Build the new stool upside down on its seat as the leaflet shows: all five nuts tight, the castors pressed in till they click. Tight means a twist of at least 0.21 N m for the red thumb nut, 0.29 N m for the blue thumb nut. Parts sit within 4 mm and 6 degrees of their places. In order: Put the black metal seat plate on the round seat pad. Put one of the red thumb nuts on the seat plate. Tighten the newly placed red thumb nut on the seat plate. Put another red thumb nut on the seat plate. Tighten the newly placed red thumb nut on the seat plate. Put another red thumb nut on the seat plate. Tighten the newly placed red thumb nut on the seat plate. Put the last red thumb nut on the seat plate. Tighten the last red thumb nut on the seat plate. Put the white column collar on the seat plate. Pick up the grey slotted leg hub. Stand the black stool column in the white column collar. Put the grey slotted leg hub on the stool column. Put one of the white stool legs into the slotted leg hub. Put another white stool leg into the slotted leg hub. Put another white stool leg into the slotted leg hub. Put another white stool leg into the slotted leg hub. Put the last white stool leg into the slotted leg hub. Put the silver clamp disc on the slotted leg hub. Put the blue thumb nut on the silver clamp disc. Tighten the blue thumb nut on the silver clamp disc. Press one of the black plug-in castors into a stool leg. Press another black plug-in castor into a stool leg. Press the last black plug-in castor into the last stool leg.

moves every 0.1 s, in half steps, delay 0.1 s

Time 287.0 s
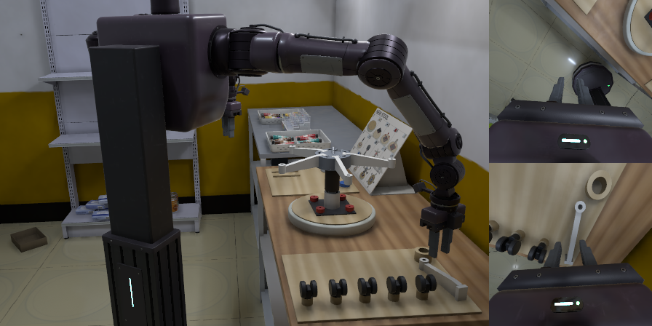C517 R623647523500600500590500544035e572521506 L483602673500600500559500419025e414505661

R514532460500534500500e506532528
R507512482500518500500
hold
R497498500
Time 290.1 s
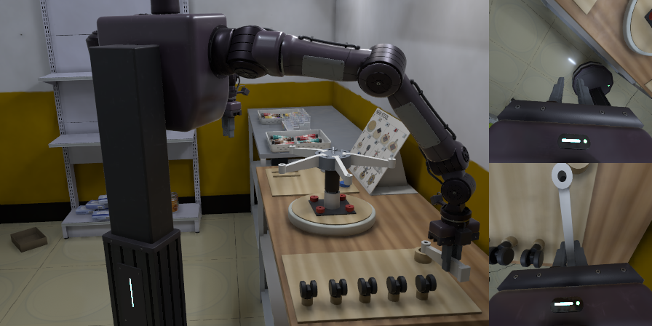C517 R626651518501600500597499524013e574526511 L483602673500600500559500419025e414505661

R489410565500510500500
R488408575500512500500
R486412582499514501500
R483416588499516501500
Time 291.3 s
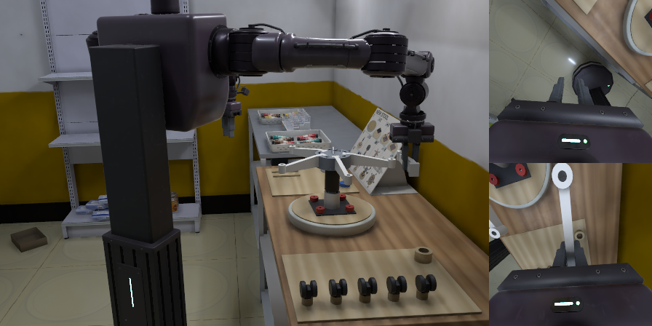C517 R615603577501600499599499490013e575518514 L483602673500600500559500419025e414505661

R461470610500518500500e512478590
R458478610500520500500e507466598
R457484609501520499500e500458599
R455488608501520499500e492464605
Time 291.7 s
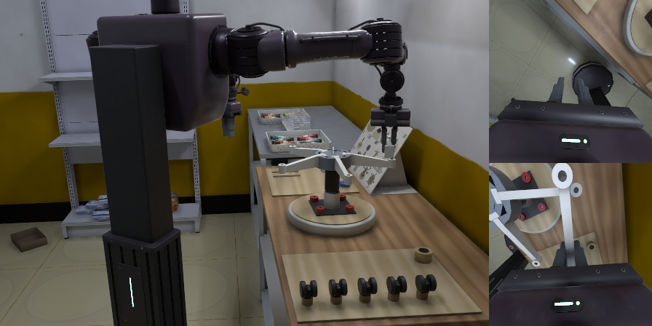C517 R606598601500600499597499475013e578513533 L483602673500600500559500419025e414505661

R452496608503520500500e485484609
R449504608503518500500
R445512606500518500500
R444516602500520500500
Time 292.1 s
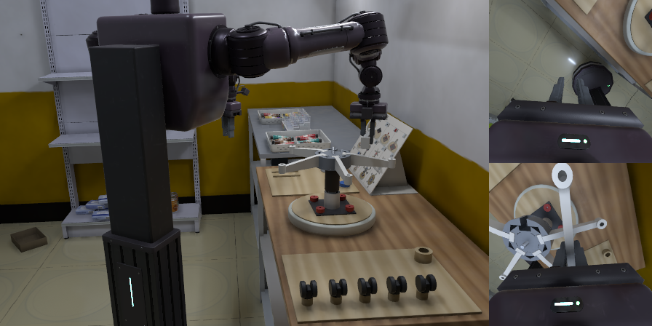C517 R596598626500600499592499461013e575508555 L483602673500600500559500419025e414505661

R445518595501518499500
R451520584501516499500
R461516562503512500500
R472510540501508499500
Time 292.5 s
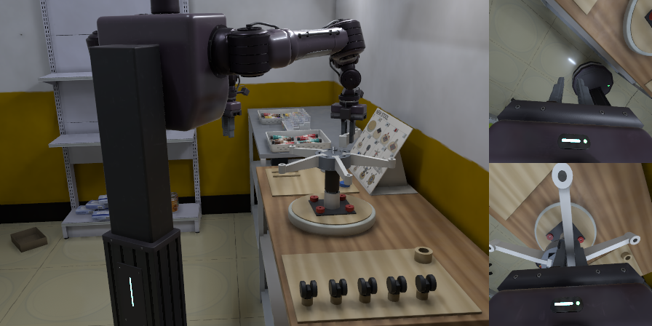C517 R585603646500600499586499449013e566513576 L483602673500600500559500419025e414505661

R485504518500504500500
hold
hold
hold
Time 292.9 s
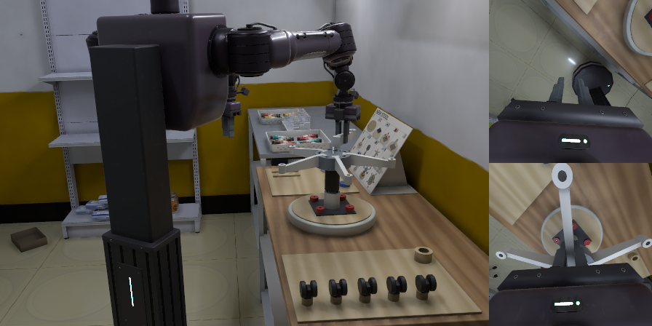C517 R583604650500600499585499447013e562515582 L483602673500600500559500419025e414505661

hold
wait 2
R497496494
hold
hold
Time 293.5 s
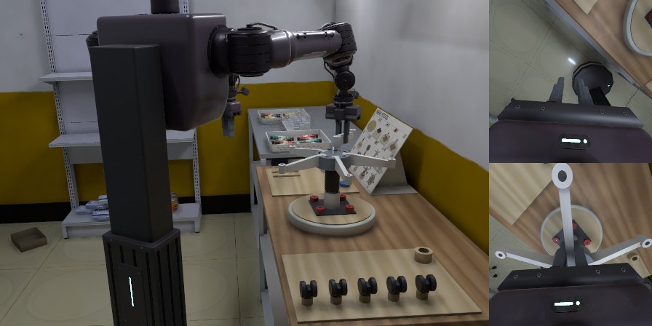C517 R583604650500600499585499447013e562515582 L483602673500600500559500419025e414505661

hold
R497500497
R497504497
R497508497
R499510499
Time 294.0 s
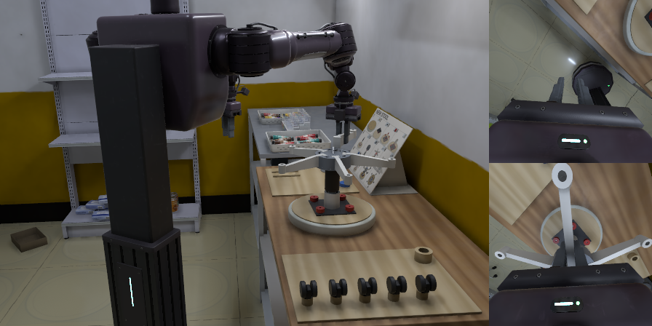C517 R583605650500600499585499447013e562515582 L483602673500600500559500419025e414505661

R497508497
R497506497
R497506497
R497508497
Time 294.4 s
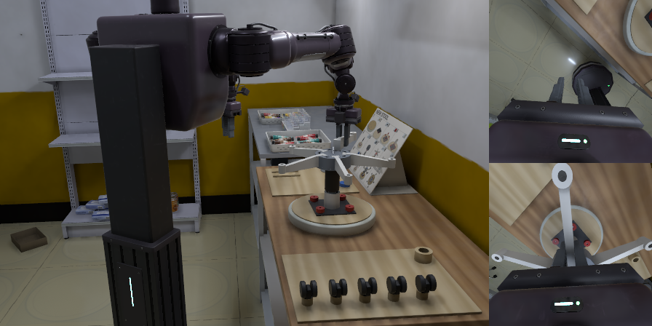C517 R583607650500600499585499447013e562516582 L483602673500600500559500419025e414505661

R496510496
R497498497
R497496497
hold
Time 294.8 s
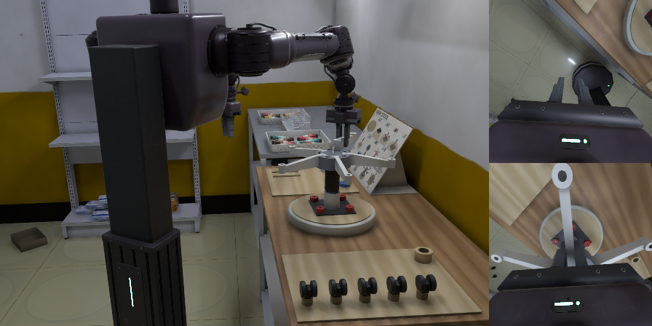C517 R583608650500600499585499447013e561517583 L483602673500600500559500419025e414505661

hold
R496496496
hold
hold
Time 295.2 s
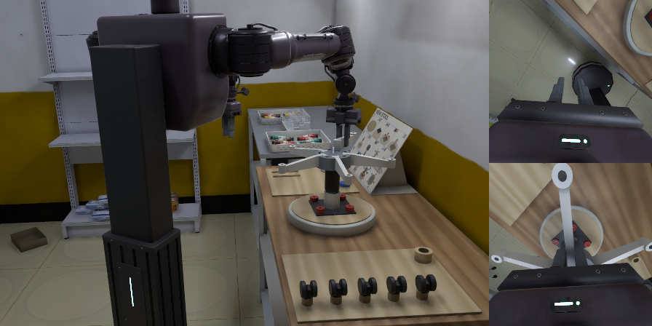C517 R583608650500600499585500447013e562517583 L483602673500600500559500419025e414505661

R496490496
R494478494503500500500
R494478494
hold
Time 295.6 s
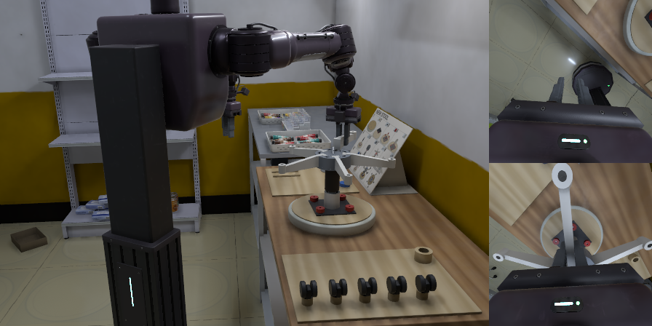C517 R583606650500600500585500447013e563516581 L483602673500600500559500419025e414505661

hold
hold
hold
hold
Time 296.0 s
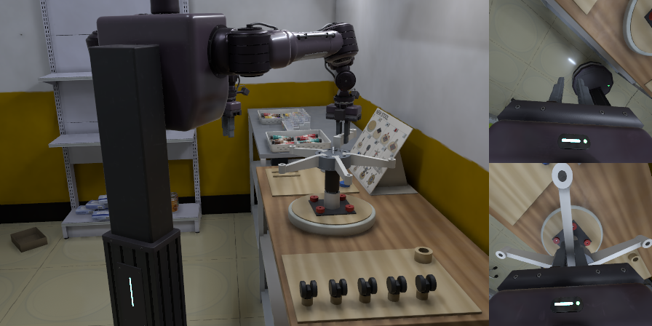C517 R583604650500600500585500447013e563515581 L483602673500600500559500419025e414505661

R496500496
R497504497
R497508497
R496508499
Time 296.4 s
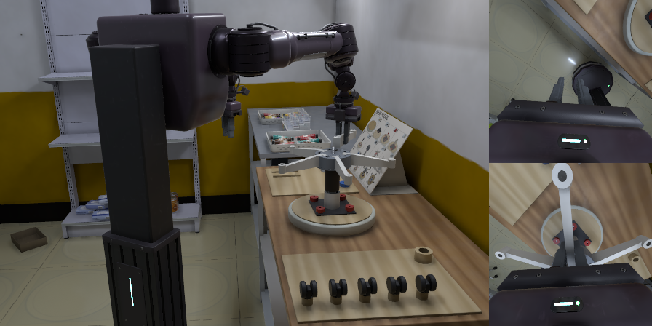C517 R583605650500600500585500447013e563515581 L483602673500600500559500419025e414505661

R497508497
R497506497
R497506497
R497506497
